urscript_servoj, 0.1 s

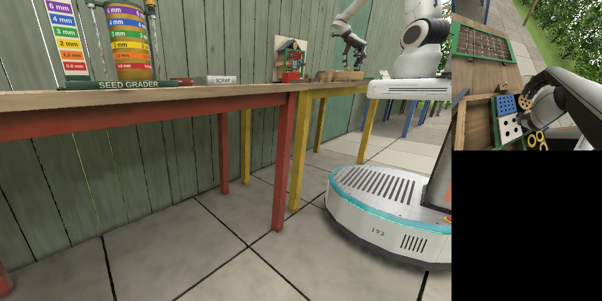R joints 34 19 94 -65 92 86, 433 -420 921, 1 -1 -100, -71 -71 0, 52, tips 21 29 177, 34 102 178, 9 103 178, -14 57 93, -31 55 85. Torso joints 399. Base. Camera -35 1263 807, 69 -64 -33, -68 -73 -2
servoj([0.5984, 0.3356, 1.6492, -1.1341, 1.6025, 1.5039])
rq_move(158)
set_thumb([0.021, 0.029, 0.177])
set_index([0.034, 0.102, 0.178])
set_middle([0.009, 0.103, 0.178])
set_ring([-0.014, 0.057, 0.093])
set_little([-0.031, 0.055, 0.085])
set_torso([0.399])
set_base([0.000, 0.000, 0.0000])

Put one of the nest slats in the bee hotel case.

servoj([0.5120, 0.3513, 1.6268, -1.1315, 1.5728, 1.4730])
rq_move(191)
set_thumb([0.021, 0.038, 0.177])
set_index([0.034, 0.094, 0.178])
set_middle([0.009, 0.094, 0.178])
set_little([-0.030, 0.056, 0.084])
set_base([0.000, 0.000, -0.0002])
